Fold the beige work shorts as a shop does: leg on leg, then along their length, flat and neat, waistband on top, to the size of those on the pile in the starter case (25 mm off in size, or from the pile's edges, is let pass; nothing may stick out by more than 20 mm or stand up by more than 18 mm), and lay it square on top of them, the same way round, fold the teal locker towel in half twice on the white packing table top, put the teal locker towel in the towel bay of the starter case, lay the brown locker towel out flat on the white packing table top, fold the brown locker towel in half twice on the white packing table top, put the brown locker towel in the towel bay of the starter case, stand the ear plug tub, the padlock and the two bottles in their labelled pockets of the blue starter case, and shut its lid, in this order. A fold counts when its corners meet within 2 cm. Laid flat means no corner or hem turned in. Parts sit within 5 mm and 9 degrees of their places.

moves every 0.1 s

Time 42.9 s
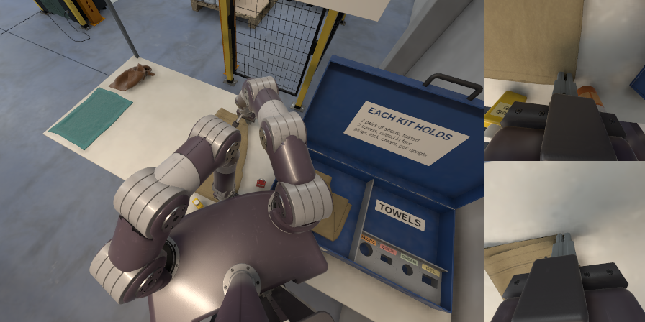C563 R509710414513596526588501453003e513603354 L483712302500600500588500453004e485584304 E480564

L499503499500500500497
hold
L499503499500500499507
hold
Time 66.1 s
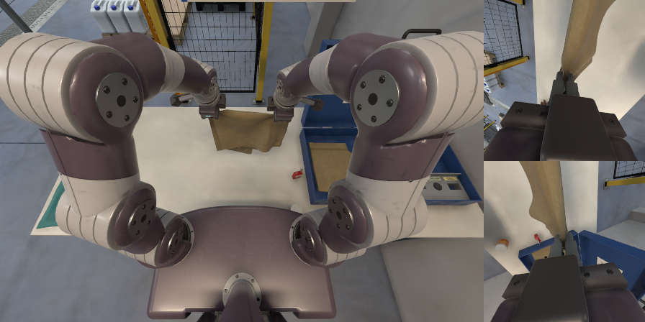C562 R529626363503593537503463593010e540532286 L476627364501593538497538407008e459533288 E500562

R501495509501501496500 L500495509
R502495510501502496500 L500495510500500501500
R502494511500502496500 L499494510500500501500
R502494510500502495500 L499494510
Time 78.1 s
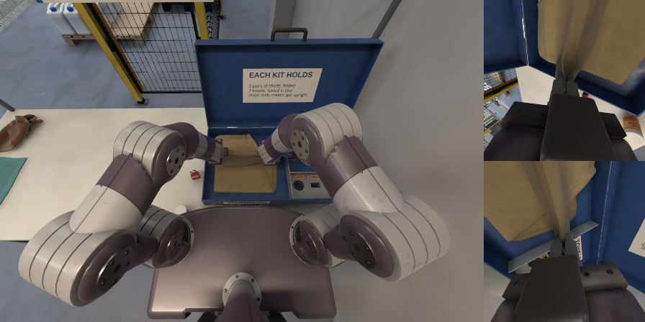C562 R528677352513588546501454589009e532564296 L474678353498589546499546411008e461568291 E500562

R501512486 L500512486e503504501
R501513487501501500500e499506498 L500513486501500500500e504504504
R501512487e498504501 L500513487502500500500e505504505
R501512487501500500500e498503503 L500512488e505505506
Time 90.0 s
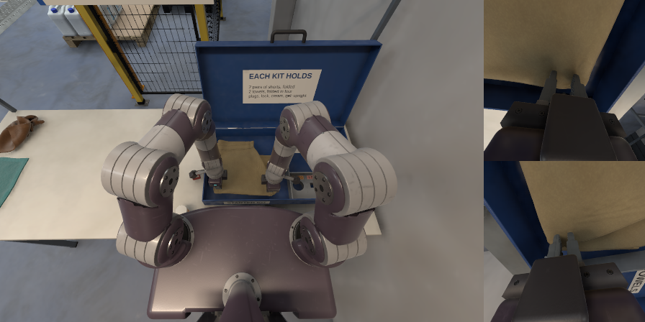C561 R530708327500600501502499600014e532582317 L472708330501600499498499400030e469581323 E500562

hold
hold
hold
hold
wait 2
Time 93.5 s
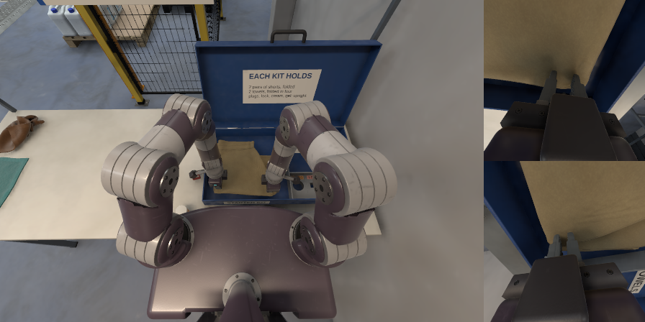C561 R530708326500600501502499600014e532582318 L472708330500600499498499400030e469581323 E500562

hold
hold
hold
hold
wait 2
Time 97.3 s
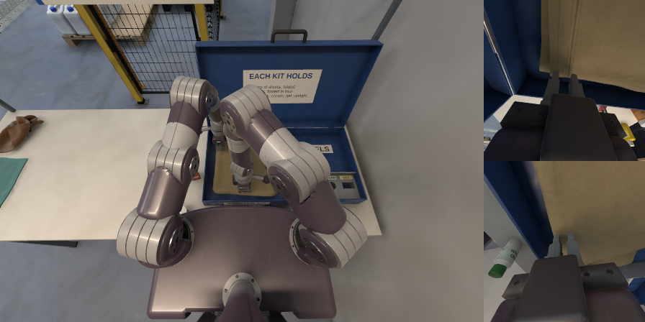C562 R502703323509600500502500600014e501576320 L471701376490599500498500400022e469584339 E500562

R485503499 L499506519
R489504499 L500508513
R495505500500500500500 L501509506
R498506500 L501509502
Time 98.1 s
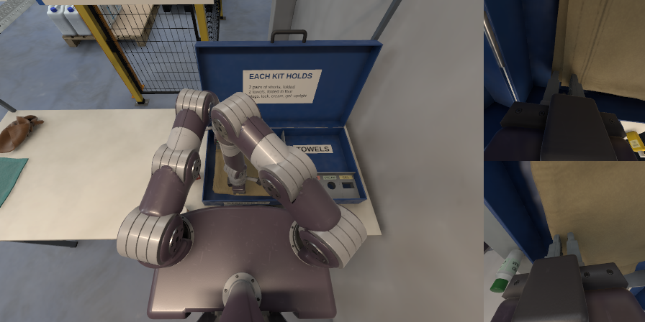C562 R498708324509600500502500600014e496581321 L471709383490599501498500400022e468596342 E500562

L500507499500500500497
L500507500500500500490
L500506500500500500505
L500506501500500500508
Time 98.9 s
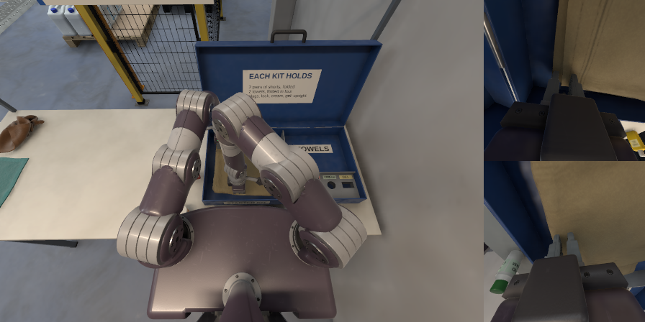C562 R498707324508600501502499600014e496581321 L471709383489599500498500400022e468596343 E500562

R502494499 L500497499
R503489500 L500491499
R504485499500501499500 L500485498
R507483500 L500482497
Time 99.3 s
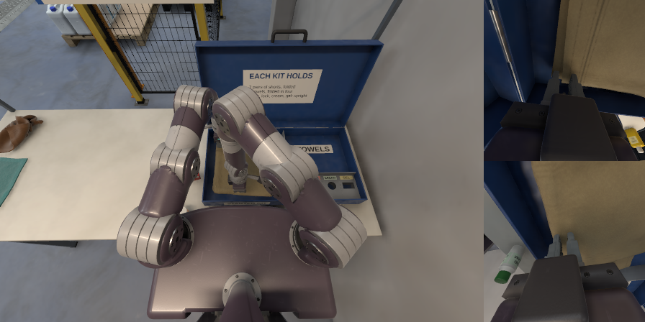C562 R499702324509600500503499600014e497576319 L471704382490599500498500400022e468592340 E500562

R511484503500502498500 L500483496
R514486507500503498500 L500485493
R517488511 L499486490
R519490513499502498500 L499488487
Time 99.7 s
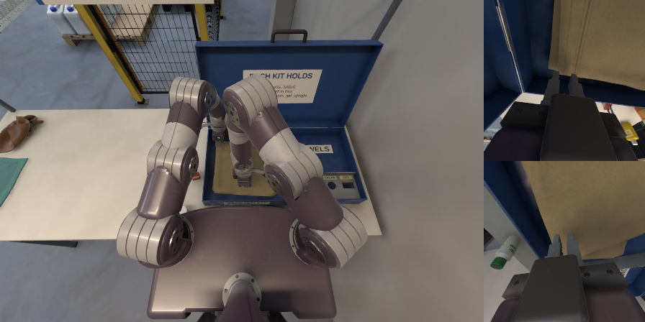C562 R505696328510599500506499600014e503570320 L471698379490599501498500400022e468585339 E500562

R519492513500502498500 L499489486
R518494512500502499500 L499491486
R515497511 L499493487
R509499506 L500496492
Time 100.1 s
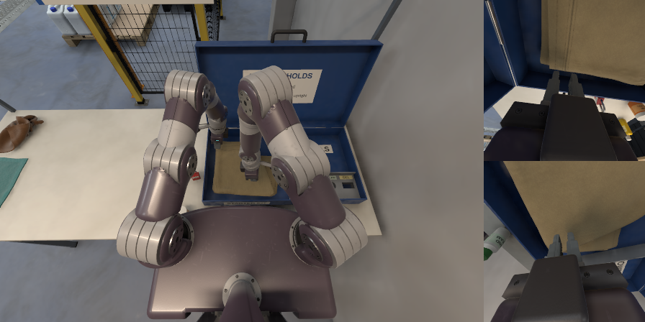C562 R512694334512599500508499600014e510568324 L470695374490599501498500400022e468579337 E500562

R503499501
hold
hold
R513500508500499500497 L508499488500500499496
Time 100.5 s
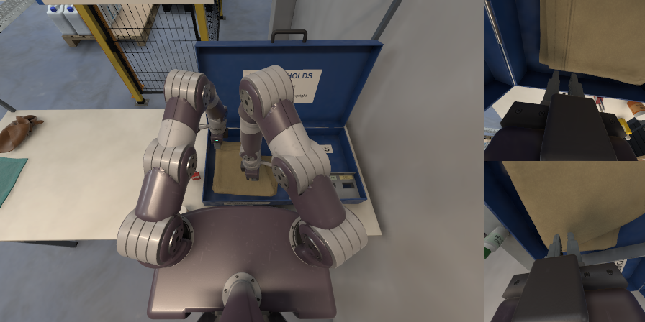C562 R513694334512599500508499600014e511568324 L471695373490599500498500400022e468578337 E500562

R526500517500498502496 L517499476501500499492
R530501519500498503500 L521500472
R528501519500498502500 L522500472500500500496
R523501518500498502500 L522500472500500499500
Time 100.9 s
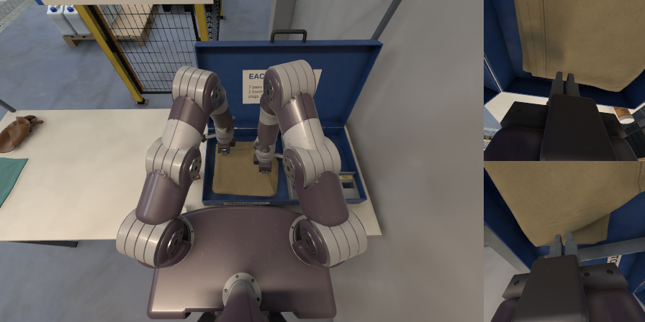C562 R525695343508600500505500600010e522569330 L479695361490600502498501400009e474574333 E500562

R519501516500498502497 L521500472
R514501514501498502500 L521499473
R510501513501498502500 L523500473500500499500
R507502512 L526501472500500498500
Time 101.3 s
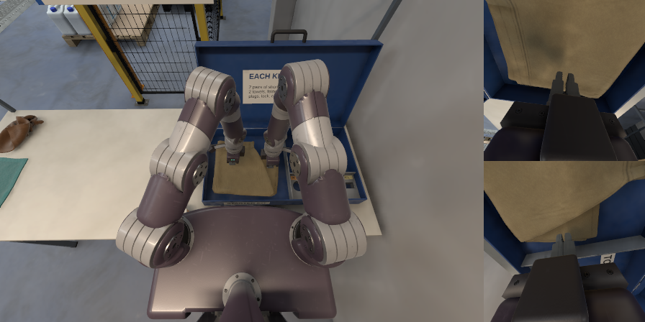C562 R531696349505600500502500600004e531570333 L489695350491600502498502400009e483571329 E500562

R505504511500499501500 L528503471500500498503
R504506511 L529504471500500498503
R504507510 L531505471500500498494
R503508508 L529507473500500498500
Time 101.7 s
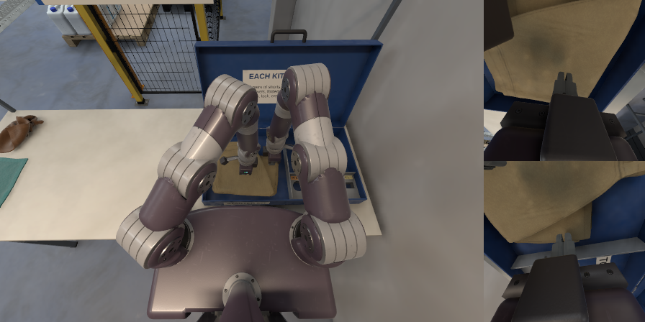C562 R533699354504600500501500600004e533573335 L502697338493600503498503400003e493571322 E500562

R502509506 L524508476
R501509504 L517508483500500498500
R500509502500500501500 L510508489
R499509501 L504509493
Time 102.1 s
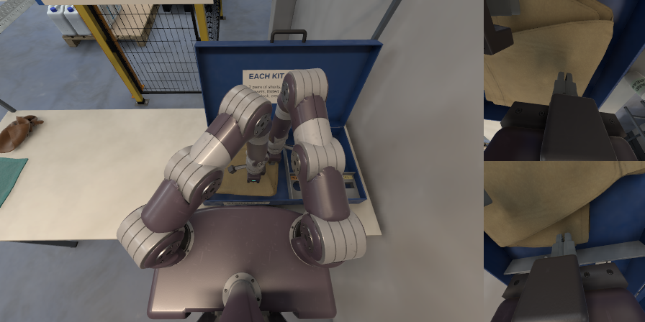C562 R534703356503600500502500600004e534578337 L509700332495600503498503400003e500574318 E500562

R499510499 L502510496
R499511499 L501511497500500499500
R499512499 L501511497
R499512498 L500512498
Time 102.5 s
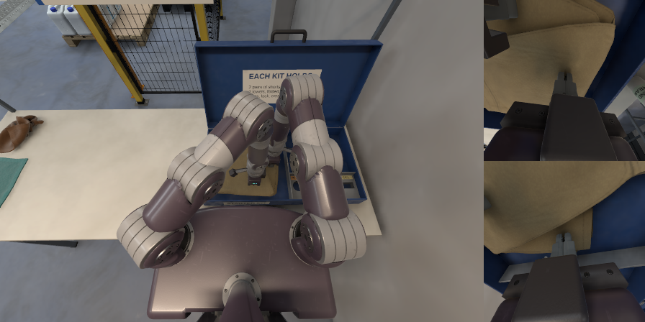C562 R534708356503600500502500600004e534583339 L509706331495600503498502400003e502579318 E500562

R500511499501500500497 L500512498
R500511499 L500507499
R500511498499500499507
hold
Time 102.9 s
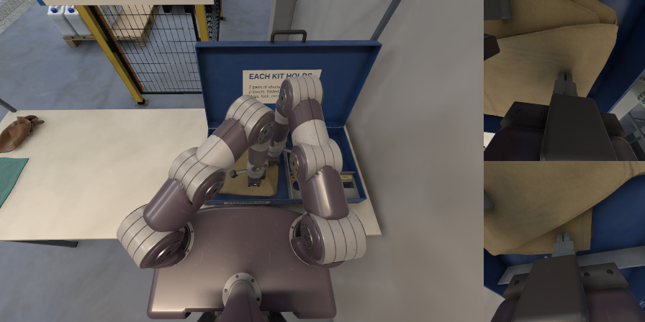C562 R534709357503600501501499600001e534584341 L510708332496600503498503400003e503582320 E500562

L499502500
hold
hold
hold
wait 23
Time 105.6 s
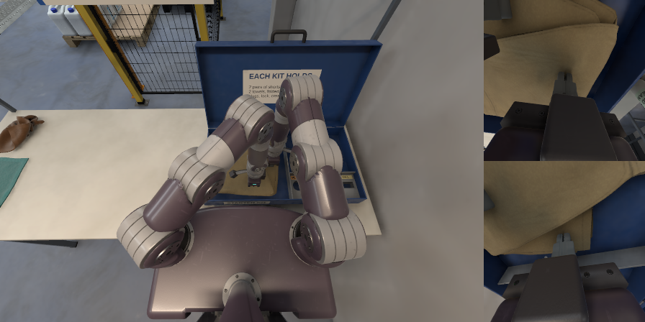C562 R534708357503600501501499600002e534584340 L510708332496600503498503400003e503582320 E500562

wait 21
R501508499
R501506500
R500506501
R500506502
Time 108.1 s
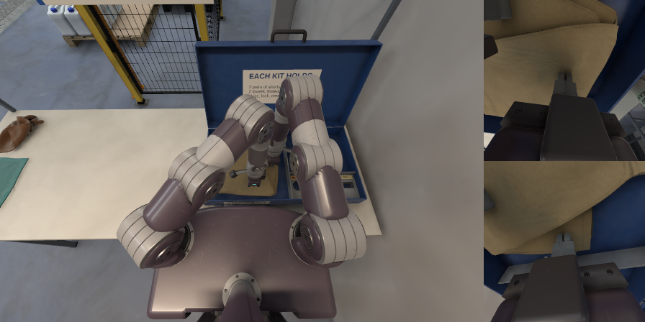C562 R534708357503600500501500600003e534583340 L510708331496600503498503400003e503582320 E500562

R500506503
R500506504
R500506506
R500506507
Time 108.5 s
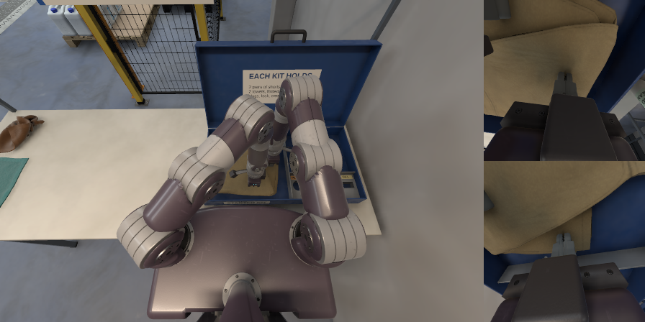C562 R534708358504600499501500600003e534584341 L510708332496600503498503400003e503582320 E500562

R500506509
R499506510
hold
hold
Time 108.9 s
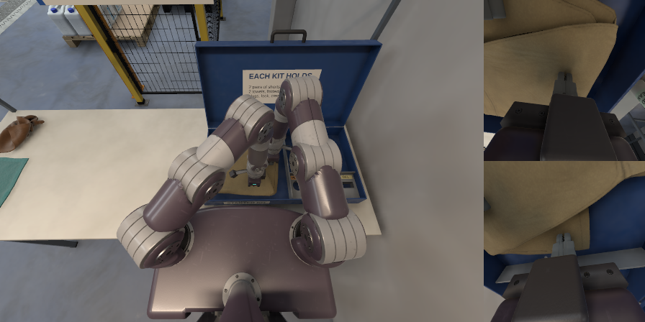C562 R534708360504600499501501600003e534584341 L510708332496600503498503400003e503582320 E500562

hold
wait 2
R500501503
R501496503
R502493500
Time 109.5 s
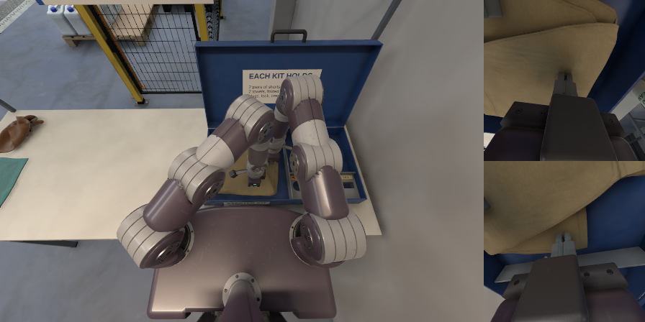C562 R534707359504600500501500600004e534583339 L510708331496600503498503400003e503582319 E500562

R504492496501500500497
R510493490
R515495487500501500507
R513498488
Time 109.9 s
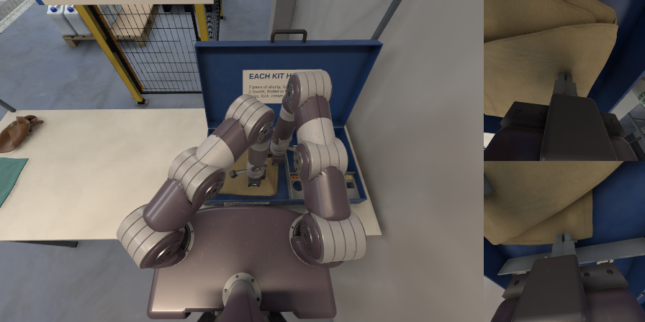C562 R539705355503600500502500600004e538580339 L510708331496600503498503400003e503582319 E500562

R509500491
R505504492
R502509494
R501513497
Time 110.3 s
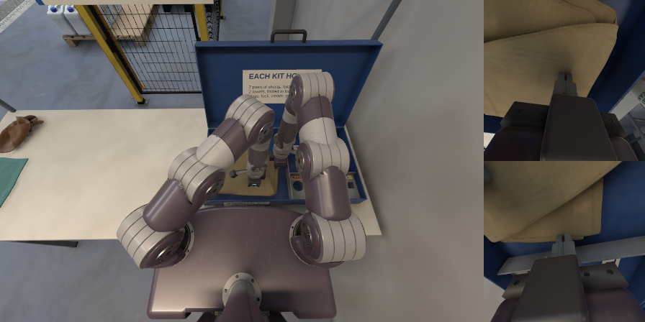C562 R541708353503600500502500600004e540581339 L510708331496600503498503400003e503582319 E500562

R501515498500500500497
R500510498
R500510498499500499507
R500510498
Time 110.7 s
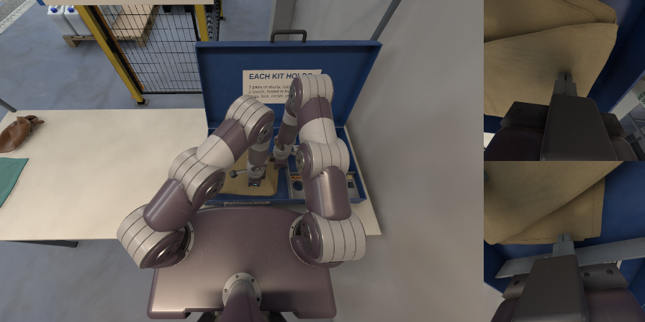C562 R541709353503600501502499600002e540583341 L510708332496600503498503400003e503582320 E500562

hold
hold
hold
hold
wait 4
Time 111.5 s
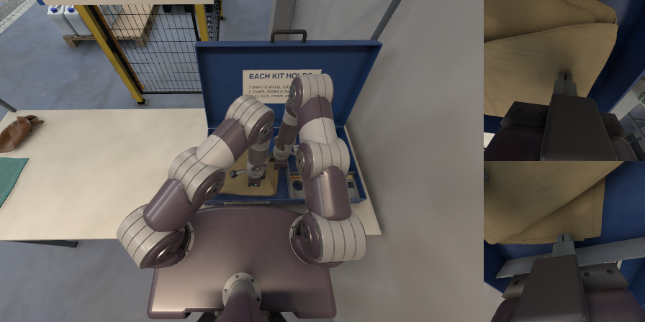C562 R541709353503600501502499600002e540583341 L510708332496600503498503400003e503582320 E500562

hold
hold
hold
hold
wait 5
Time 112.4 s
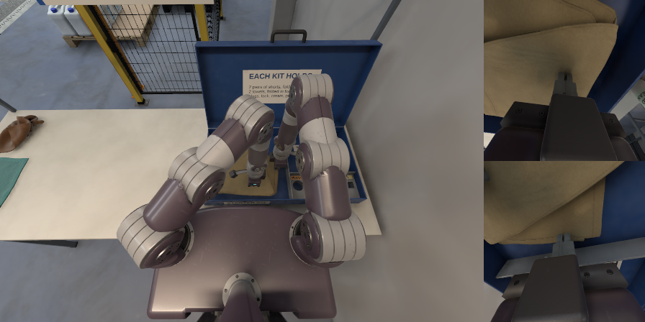C562 R541709353503600501502499600002e540583341 L510708332496600503498503400003e503582320 E500562

hold
hold
hold
hold
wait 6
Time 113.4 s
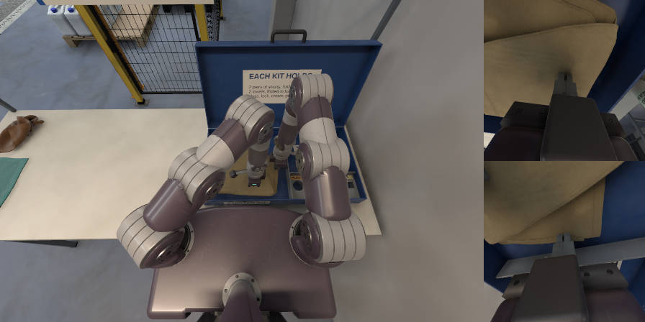C562 R541709353503600501502499600002e540583341 L510708332496600503498503400003e503582320 E500562

hold
hold
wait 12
R500508501
R500506502
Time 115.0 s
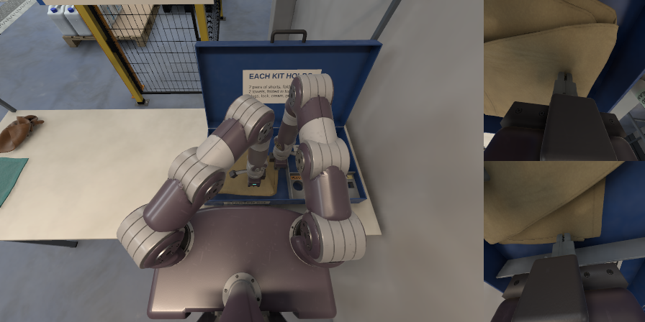C562 R541708353503600501502499600002e540583341 L510708331496600503498503400003e503582320 E500562

R500506503
R499506504
R499506505
R498506506
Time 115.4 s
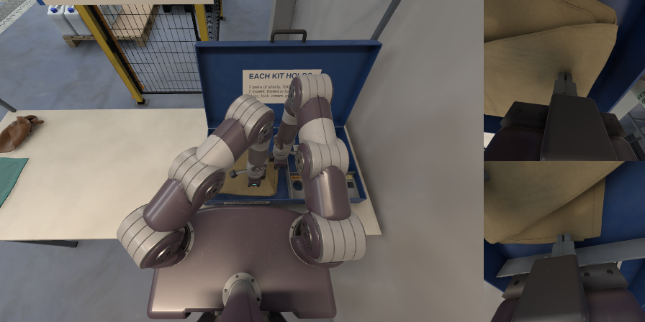C562 R541708353503600500502500600003e540583341 L510708332496600503498503400003e503582320 E500562

R498506508
R498506509
R498506510501500500500
R498506512
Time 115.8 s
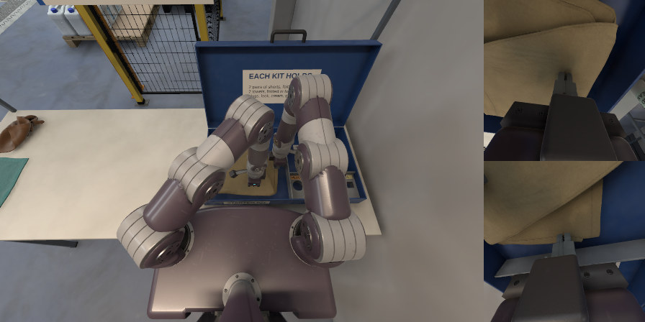C562 R540708355503600499502501600003e540583341 L510708332496600503498503400003e503582320 E500562

R498506513
R498506513
R499506510
hold
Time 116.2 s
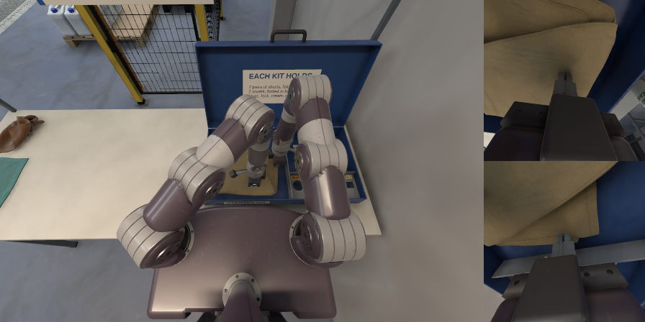C562 R540708357503600499502501600003e540584341 L510708332496600503499503400003e503582320 E500562

hold
hold
hold
R500506506
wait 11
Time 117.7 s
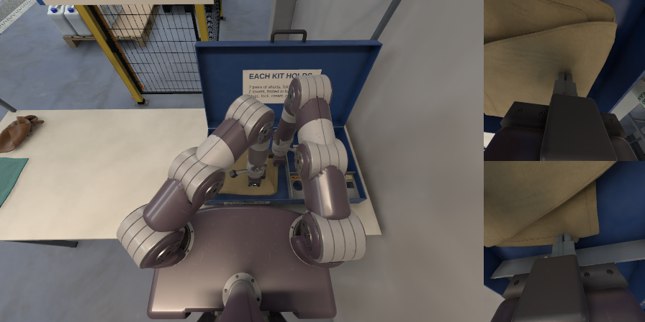C562 R540708357503600500502500600003e540584341 L510708332496600503499503400003e503582320 E500562

hold
hold
hold
hold
hold
hold
hold
hold
hold
hold
hold
R500506503
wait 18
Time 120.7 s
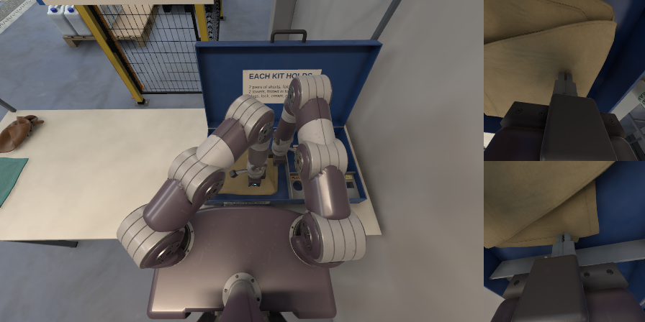C562 R540708358503600500502500600003e540584341 L510708332496600503499503400003e503582320 E500562

R500506499
R500506496
R501506493
R501506490
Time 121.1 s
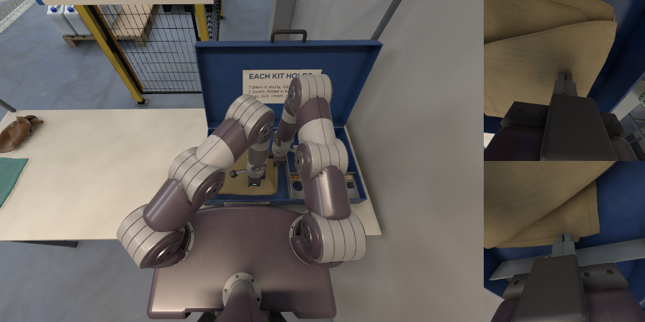C562 R540708356503600502502498600003e540583340 L510708331496600503498503400003e503582319 E500562

R501506488
R500506488
R501506488
R501505488
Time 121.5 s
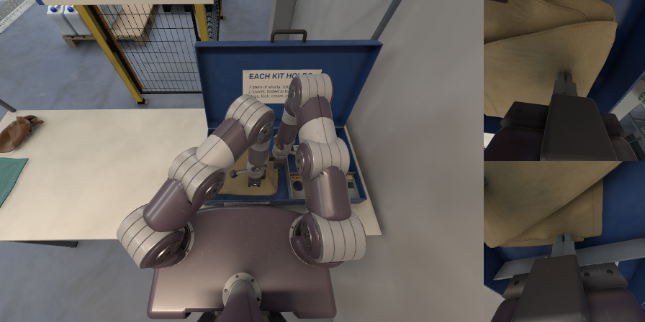C562 R540708354502600502502498600004e540583340 L510708331496600503498503400003e503582319 E500562

R501505487
R501505488
R501505490
hold
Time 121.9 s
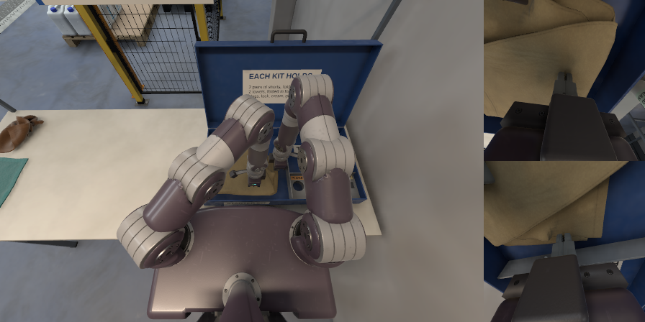C562 R540708351502600502502498600004e540582339 L510708331496600503498503400003e503582319 E500562

hold
hold
hold
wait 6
R501500498
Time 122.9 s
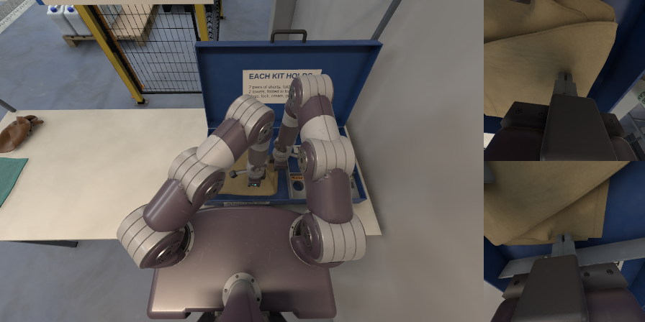C562 R540708351503600501502499600004e540582339 L510708331496600503498503400003e503582319 E500562

R501496499
R502494501499500499497
R504494502
R505497502500500500507
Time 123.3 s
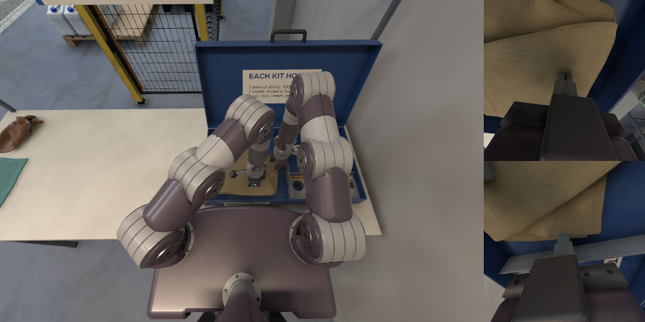C562 R541706352504600500502500600000e540580339 L509708331496600503498503400003e503582319 E500562

R505499501
R503502501
R501506500
R500510500
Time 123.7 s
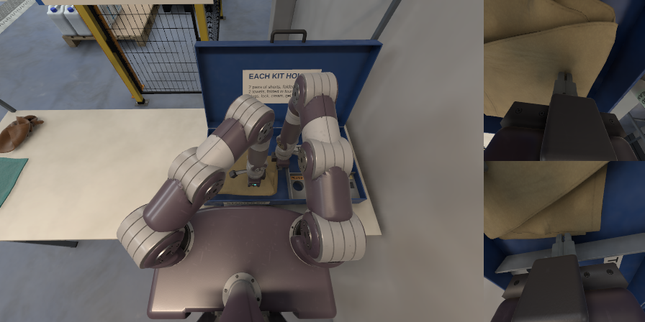C562 R543708352503600500502500600004e542582340 L509708331496600503498503400003e503582319 E500562

R500511499
R500509499500500499497
hold
R500509499499500499507
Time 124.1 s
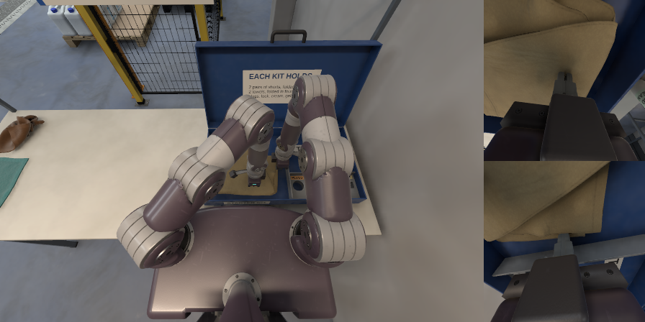C562 R543709353503600501502499600000e542583340 L510708332496600503498503400003e503582320 E500562

L499501500
hold
hold
hold
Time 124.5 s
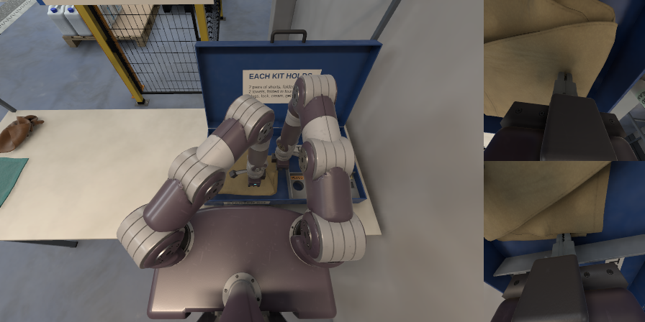C562 R543709353503600501502499600003e542583340 L510708332496600503498503400003e503582320 E500562

hold
hold
hold
hold
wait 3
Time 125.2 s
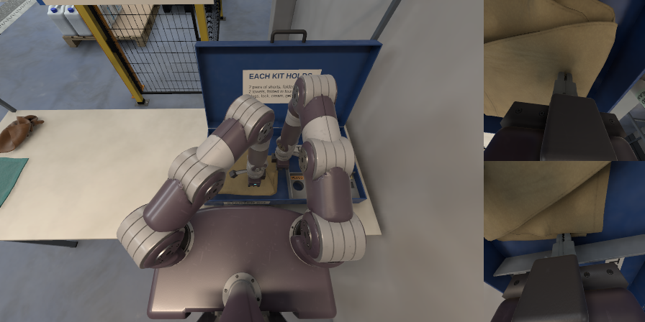C562 R543709353503600501502499600003e542583340 L510708332496600503498503400003e503582320 E500562

hold
hold
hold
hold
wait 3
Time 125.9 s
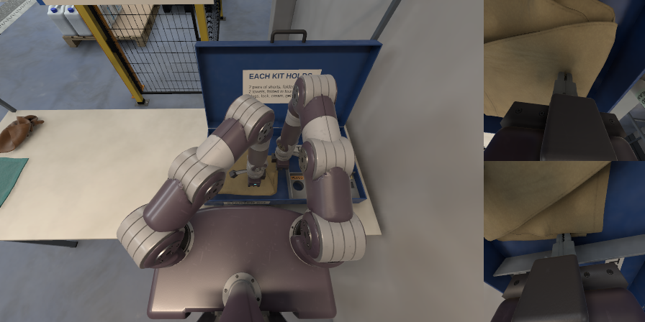C562 R543709353503600501502499600003e542583340 L510708332496600503498503400003e503582320 E500562

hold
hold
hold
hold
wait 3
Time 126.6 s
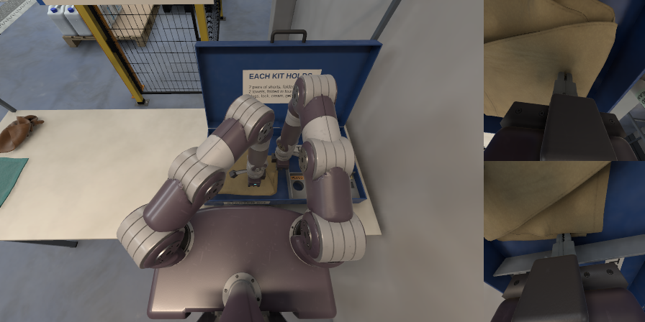C562 R543709353503600501502499600003e542583340 L510708332496600503498503400003e503582320 E500562

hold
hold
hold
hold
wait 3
